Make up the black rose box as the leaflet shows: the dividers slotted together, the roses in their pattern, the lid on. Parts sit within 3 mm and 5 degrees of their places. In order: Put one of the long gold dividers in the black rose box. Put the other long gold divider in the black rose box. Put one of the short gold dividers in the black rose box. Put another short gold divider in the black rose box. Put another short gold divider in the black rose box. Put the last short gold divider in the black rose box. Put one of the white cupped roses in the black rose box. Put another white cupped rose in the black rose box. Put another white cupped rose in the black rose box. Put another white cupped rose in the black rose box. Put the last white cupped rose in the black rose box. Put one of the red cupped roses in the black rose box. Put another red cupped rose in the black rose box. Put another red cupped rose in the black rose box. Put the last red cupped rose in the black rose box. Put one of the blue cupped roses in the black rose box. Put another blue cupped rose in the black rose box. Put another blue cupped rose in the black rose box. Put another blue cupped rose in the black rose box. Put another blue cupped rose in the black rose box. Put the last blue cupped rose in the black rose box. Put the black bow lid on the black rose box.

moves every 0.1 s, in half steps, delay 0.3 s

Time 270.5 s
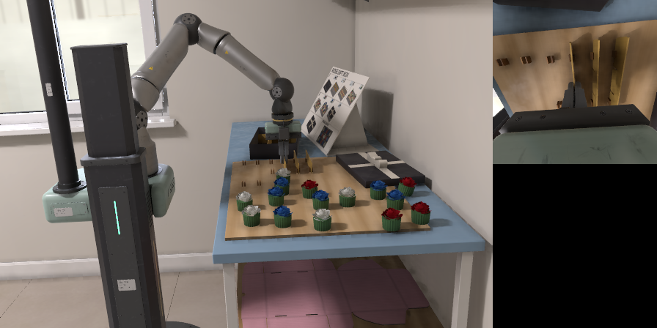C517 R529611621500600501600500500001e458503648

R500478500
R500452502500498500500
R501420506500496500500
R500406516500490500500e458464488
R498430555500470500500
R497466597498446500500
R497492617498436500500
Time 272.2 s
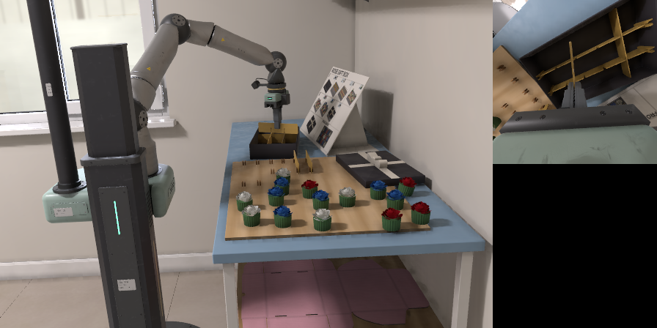C517 R528595679500600500542500591001e447504655

R499502512
hold
R500500500
hold
hold
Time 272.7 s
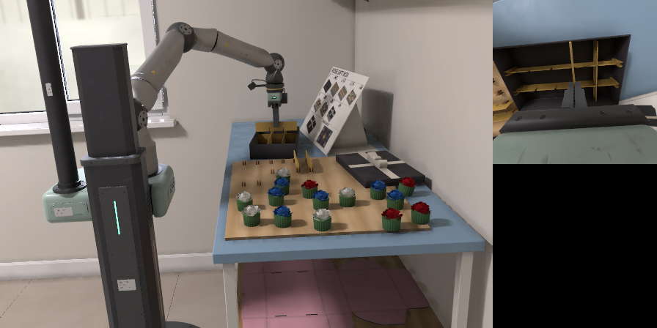C517 R528597694500600500514500599001e450510658

hold
R500512500
R502526500500500502500
R502532500
R502530500
R500532500
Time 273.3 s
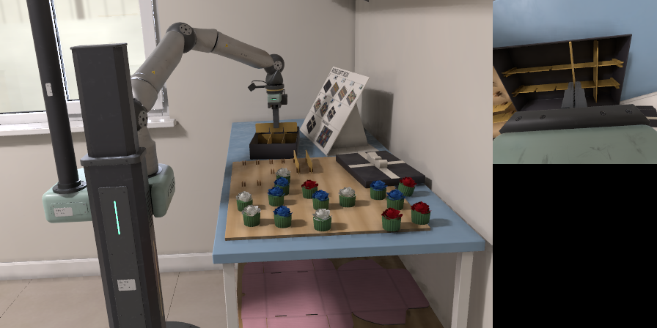C517 R528599695500600500514500599001e450510658

R500538500
R500538500
R500536500
R500522498
R500506500
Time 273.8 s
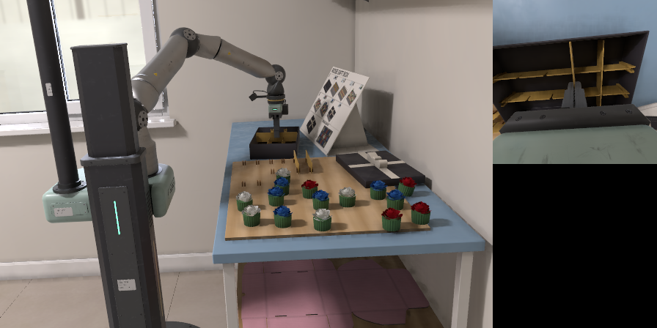C517 R528608695499600500514500599001e452514660

hold
hold
R500500500
hold
hold
hold
R500500500500500500515
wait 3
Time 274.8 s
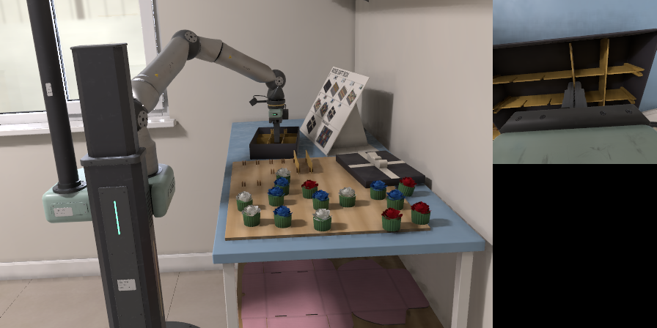C517 R528612694499600500514500599001e453516661

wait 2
R500478500
R500452498500502500500
R504426481500510500500
R508420461500522500505
R512444426500540500500
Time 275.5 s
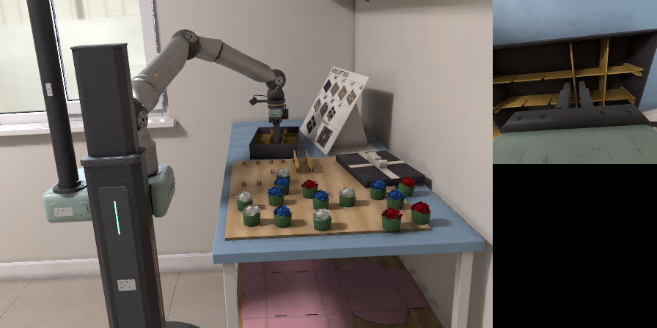C517 R528610694499600500514500599016e453515660

R515478400498556500503
R518498389500562500500e496478484
R518504389500564500500
R518506387500564500500
R518508387500562500500
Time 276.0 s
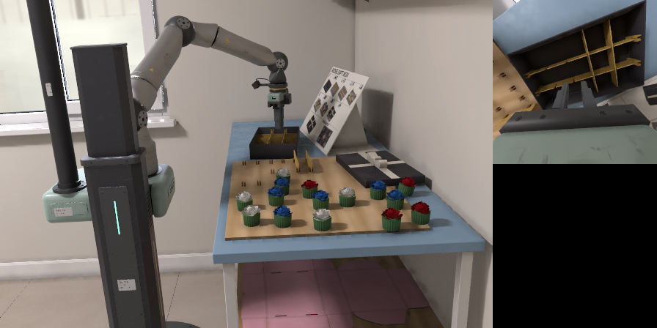C517 R530595679499600500542500591024e450504654

R518510387498562500500
R518512389498564500503
R518514389498562500500
R516514394500558500500e531512491
R512512412500548500500
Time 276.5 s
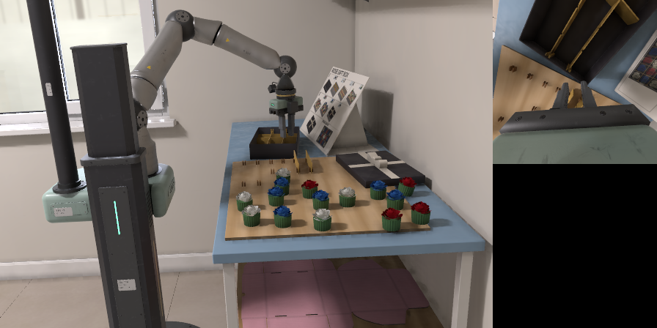C517 R535597649500600501586500551024e453500649

R509508437500536500500
R506504465498520500500
R503502488
hold
R500500500500500500500
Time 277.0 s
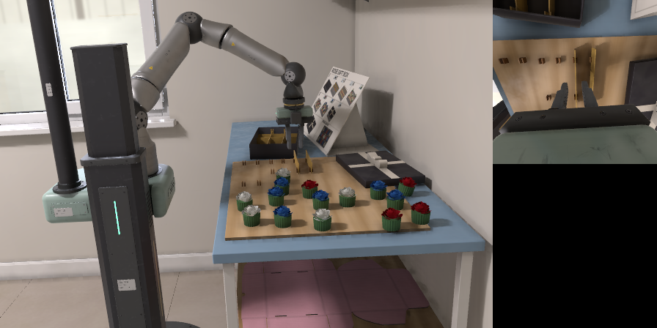C517 R539600623500600501600500503027e461502646

hold
hold
R500522500
R500542500
R500548500
R500542500502498500500
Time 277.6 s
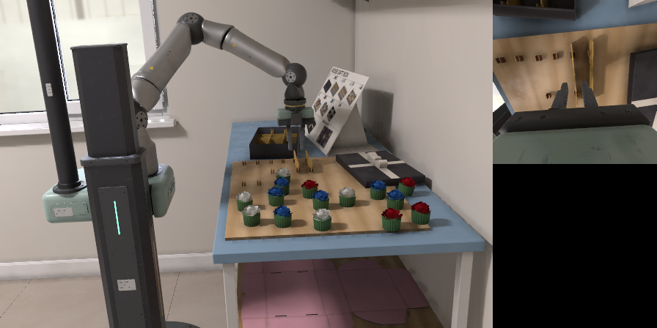C517 R539601622500600500600500500027e461503646

R500526500
R500508500
hold
R500500502500500500474
R500500500
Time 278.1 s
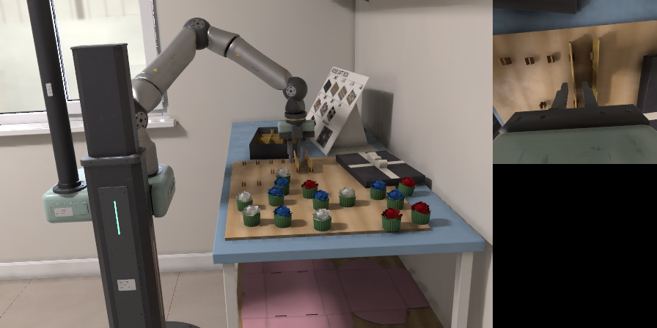C517 R539611621500600501600500501027e465507647

hold
hold
hold
hold
R500478500
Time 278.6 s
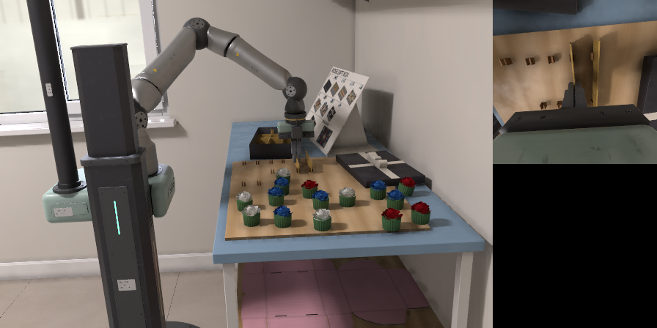C517 R539611622500600501600500501001e465507647

R500452502
R499422506500496500500
R496406515500490500500e463462492
R489428545500468500500
R483464578498446500500
R480492595498436500500
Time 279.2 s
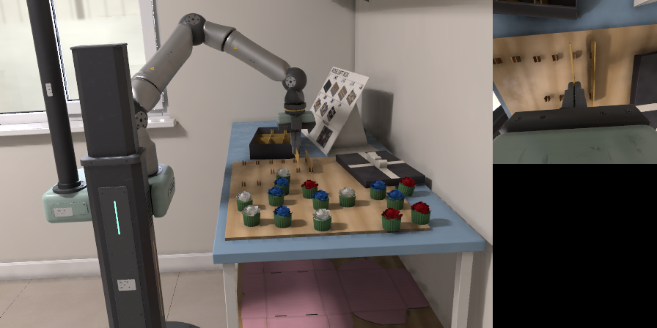C517 R539601622500600501600500502001e462502645

R479504597500434500500
R479510597500434500500
R479510597500434500500
R479512597500434500500
R479514597500434500500e488514519
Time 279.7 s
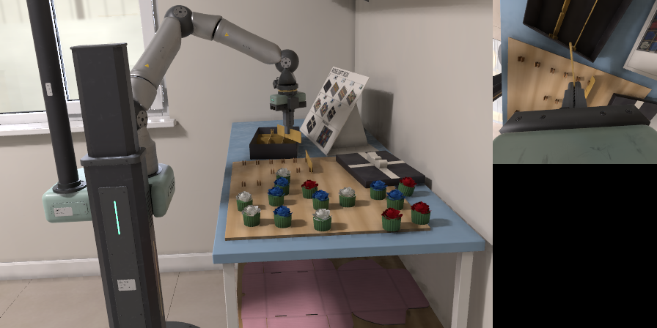C517 R535591642500600500588500548001e452497646

R478516595500436500500e490518521
R480516591502438500500e494516517
R482514574502450500500
R486510556500462500500
R493506531500480500500
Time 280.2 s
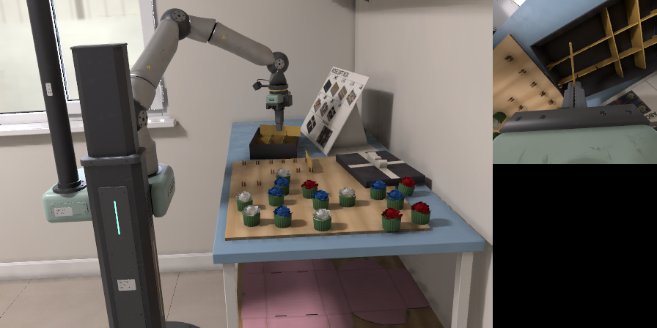C517 R529595669500600499543501591001e448500651

R499502510502494500500
hold
R500500500500500500500
R500500500
hold
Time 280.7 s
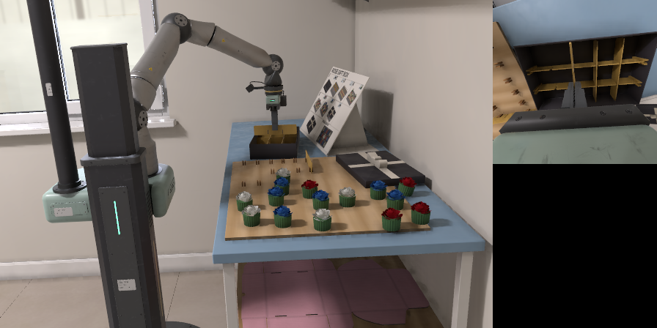C517 R526597682500600500514500599001e448502653

hold
R500512500
R500526500
R500532500
R500530500
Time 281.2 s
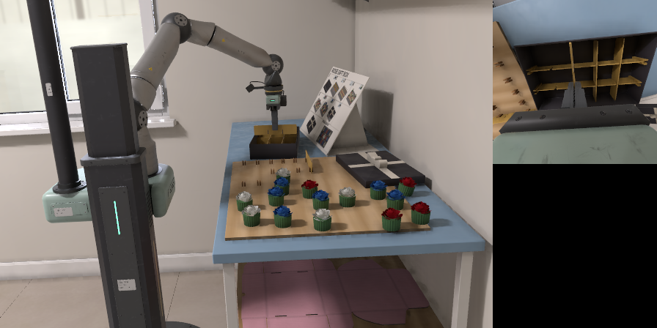C517 R526597681500600500514500599001e448502653

R500532500
R500536500
R500538500
R500536500
R500524500
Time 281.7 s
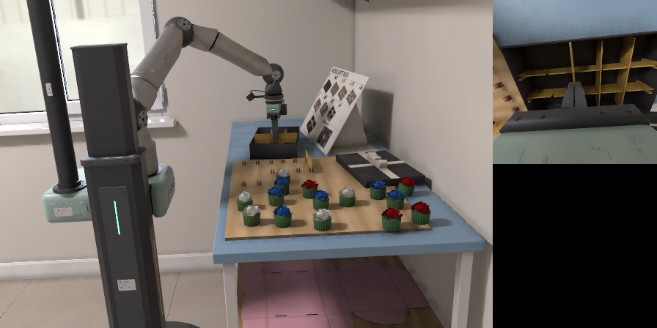C517 R526606681500600500514500599001e450505655

hold
hold
R500500500500500500500
hold
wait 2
R500500500500500500515
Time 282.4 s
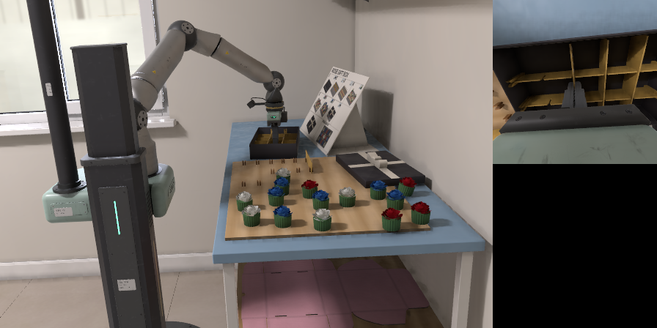C517 R526612681499600500514500599001e452508656

hold
hold
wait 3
R500478500
R502454498500502500500
R506428483500510500500
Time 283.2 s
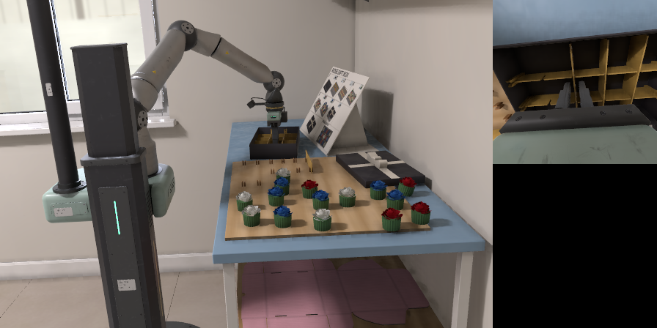C517 R526612681499600500514500599016e451508656

R512420466500524500505
R523442439500542500500
R533478418500556500500
R536498409500562500500
R534504408500562500504e521506494
